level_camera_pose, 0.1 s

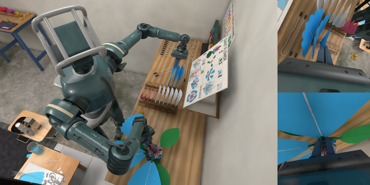R 32 969 308, 24 93 -28, 76 0 66, 16. L 253 847 858, -24 87 -44, -97 -19 15, 2. Base. Camera 1877, -3 81 59, 100 3 0
R508742327524593472576500566016 L563712464476587456403481515002 B500500500

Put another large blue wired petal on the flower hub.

R508739328525593472576500566016 L562707465478587455403483515000
